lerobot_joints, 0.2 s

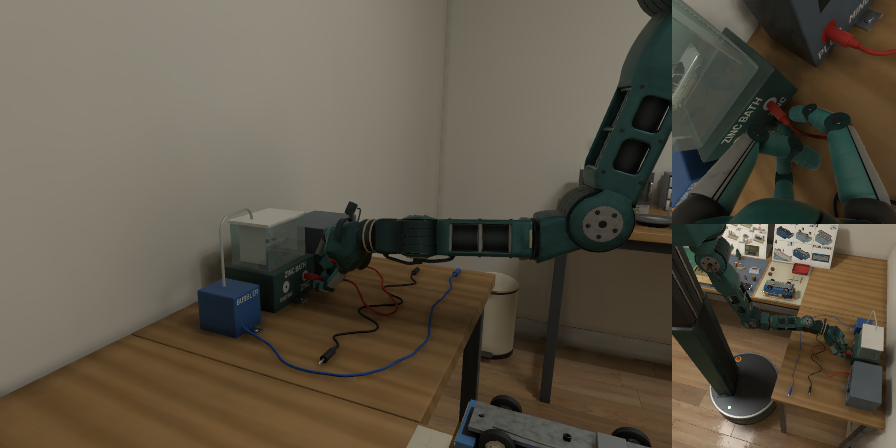R joints -1 8 80 105 17 60, 618 -76 45, 62 -36 -70, -75 -1 -66, 25, tips 0 30 106, 14 8 152, -14 8 152. Torso joints 703. Base. Camera 373 749 354, 24 -94 -23, -97 -25 -1
{"j1.pos": -1.0, "j2.pos": 7.8, "j3.pos": 80.1, "j4.pos": 104.8, "j5.pos": 17.1, "j6.pos": 60.2, "grip.pos": 17, "thumb_x.pos": 0.0, "thumb_y.pos": 29.8, "thumb_z.pos": 106.2, "index_x.pos": 14.1, "index_y.pos": 8.2, "index_z.pos": 151.9, "middle_x.pos": -14.1, "middle_y.pos": 8.1, "middle_z.pos": 152.3, "t1.pos": 702.5, "forward.pos": 0.0, "left.pos": 0.0, "turn_left.pos": 0.0}

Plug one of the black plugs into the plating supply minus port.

{"j1.pos": -0.9, "j2.pos": 5.4, "j3.pos": 84.4, "j4.pos": 104.6, "j5.pos": 15.6, "j6.pos": 58.0, "grip.pos": 17, "thumb_x.pos": 0.0, "thumb_y.pos": 29.3, "thumb_z.pos": 105.7, "index_x.pos": 13.5, "index_y.pos": 8.6, "index_z.pos": 151.9, "middle_x.pos": -13.6, "middle_y.pos": 8.0, "middle_z.pos": 152.5, "t1.pos": 702.5, "forward.pos": 0.0, "left.pos": 0.0, "turn_left.pos": 0.0}
